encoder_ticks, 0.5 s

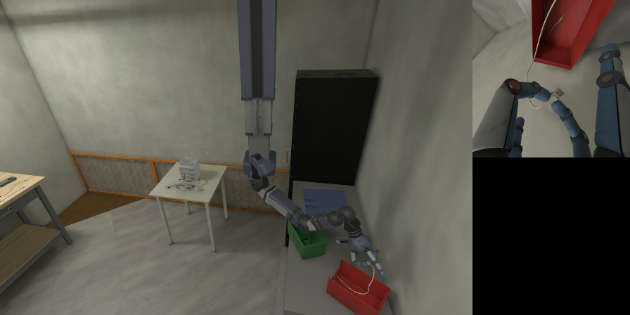R joints -52 67 77 0 -110 -59, 398 513 1162, 34 43 -84, -42 87 28, 9, tips 0 -13 132, 101 0 140, 0 12 132, -89 0 145. Torso joints 352. Base. Camera 1157 101 2142, -85 -17 -50, -16 98 -6
1454,2808,2922,2044,794,1378,9,0,-13,132,101,0,140,0,12,132,-89,0,145,352,0,0,2048

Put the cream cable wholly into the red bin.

1458,2755,2815,2043,845,1315,0,0,-6,127,101,0,140,-1,0,124,-90,0,145,352,0,0,2048
